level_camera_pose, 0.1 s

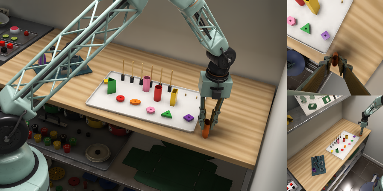R 346 1068 1339, 0 100 0, 100 0 2, 26. Base. Camera 1987, 4 57 82, 100 -7 0
R586767585500600500600500502026 B500500500

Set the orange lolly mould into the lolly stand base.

R586767585500600500600500502001
